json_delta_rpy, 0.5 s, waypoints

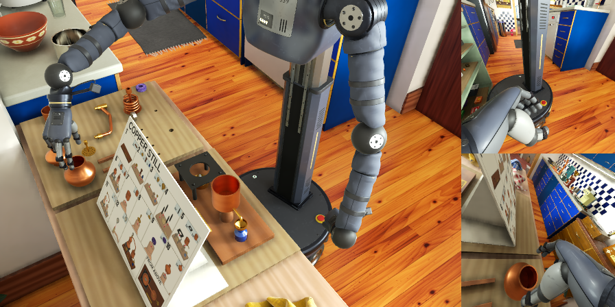R 694 -276 933, 0 1 -100, 75 67 0, 90, tips 15 -6 124, 24 99 126, 6 99 125, -10 40 66, -22 39 59. L 113 367 584, -58 21 -79, 33 94 1, 37, tips 15 -21 124, 21 -72 126, 4 -73 125, -13 -73 121, -28 -75 109. Base. Camera 1017 637 1758, -53 -48 -70, -67 74 0

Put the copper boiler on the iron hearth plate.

{"right": {"position": {"x": -0.7, "y": -6.3, "z": -13.2}, "rotation": {"roll": -0.2, "pitch": -0.2, "yaw": 0.0}, "thumb": {"thumb_x": -0.1, "thumb_y": -0.1, "thumb_z": 0.0}, "index": {"index_x": 0.0, "index_y": -0.1, "index_z": 0.0}, "middle": {"middle_x": 0.0, "middle_y": -0.2, "middle_z": 0.0}, "ring": {"ring_x": -0.1, "ring_y": 0.0, "ring_z": -0.5}, "little": {"little_x": 0.1, "little_y": 0.2, "little_z": 0.4}}, "left": {"position": {"x": -0.1, "y": -0.2, "z": 0.0}, "thumb": {"thumb_x": 0.1, "thumb_y": 0.2, "thumb_z": -0.1}, "index": {"index_x": 0.0, "index_y": -0.4, "index_z": -0.3}, "middle": {"middle_x": 0.0, "middle_y": -0.2, "middle_z": 0.1}, "ring": {"ring_x": 0.0, "ring_y": -0.1, "ring_z": 0.0}, "little": {"little_x": 0.1, "little_y": -0.2, "little_z": 0.0}}}
